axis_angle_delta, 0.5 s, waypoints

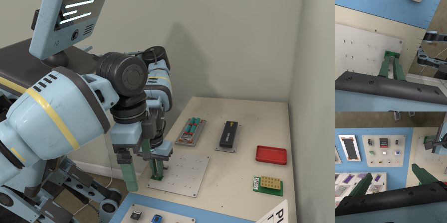R 459 -312 246, 0 0 -100, 0 100 0, 110. L 428 -85 21, 0 -1 -100, -98 22 0, 13. Camera 615 -711 590, -18 87 -47, 98 15 -10

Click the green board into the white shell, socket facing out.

left position: 0.8 1.9 5.3; rotation: 0.03 0.00 -1.00 22.8; gripper: 0.0
